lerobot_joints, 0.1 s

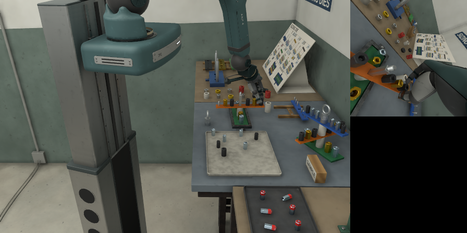R joints -59 75 92 -29 -36, 368 505 86, 40 -2 -92, 4 100 0, 14, tips 15 26 124, 16 67 126, 7 43 65. Torso joints 932. Base. Camera 507 -787 662, -34 82 -46, 93 36 -4
{"j1.pos": -59.4, "j2.pos": 74.7, "j3.pos": 91.6, "j4.pos": -29.3, "j5.pos": -36.1, "grip.pos": 15, "thumb_x.pos": 15.3, "thumb_y.pos": 25.6, "thumb_z.pos": 124.1, "index_x.pos": 15.7, "index_y.pos": 66.7, "index_z.pos": 125.6, "middle_x.pos": 6.8, "middle_y.pos": 43.2, "middle_z.pos": 64.8, "t1.pos": 931.9, "forward.pos": 0.0, "left.pos": 0.0, "turn_left.pos": 0.0}

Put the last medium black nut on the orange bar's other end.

{"j1.pos": -59.4, "j2.pos": 74.6, "j3.pos": 91.6, "j4.pos": -29.3, "j5.pos": -36.1, "grip.pos": 16, "thumb_x.pos": 15.4, "thumb_y.pos": 25.8, "thumb_z.pos": 124.0, "index_x.pos": 15.3, "index_y.pos": 68.4, "index_z.pos": 125.7, "middle_x.pos": 5.8, "middle_y.pos": 43.2, "middle_z.pos": 72.8, "t1.pos": 931.9, "forward.pos": 0.0, "left.pos": 0.0, "turn_left.pos": 0.0}
